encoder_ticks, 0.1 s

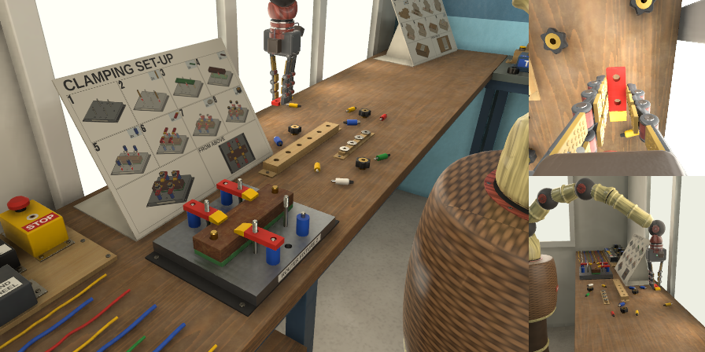R joints 20 47 20 55 0 57 -117, 751 -269 77, 1 -1 -100, 99 12 1, 23. Torso joints 263. Base. Camera 7 630 460, 59 -65 -49, -75 -67 -1
2281,2580,2278,2676,2048,2691,712,23,263,0,0,2048

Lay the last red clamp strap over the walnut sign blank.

2259,2477,2310,2768,2045,2677,670,12,263,0,0,2048
